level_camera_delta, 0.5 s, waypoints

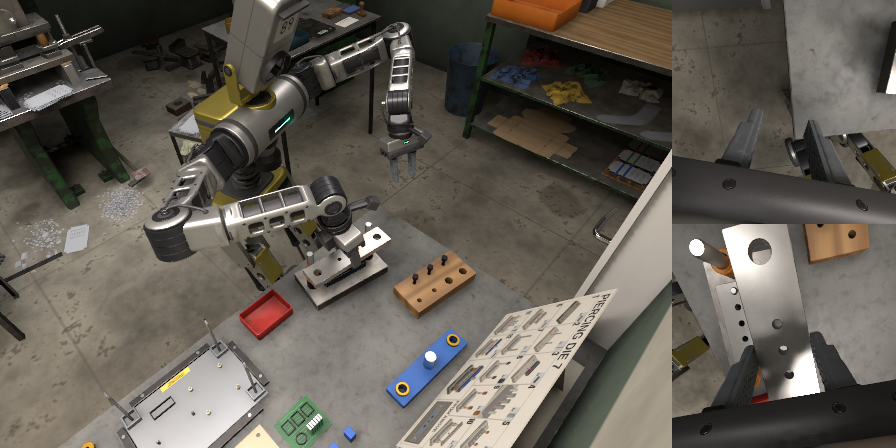R 2 759 622, 17 98 12, 59 0 -81, 52. L 166 792 933, 12 97 -22, -89 1 -45, 43. Base. Camera 935, -2 73 69, 100 3 0

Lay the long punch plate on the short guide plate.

R480494568500506500488 L500500500500500500500 B500500500
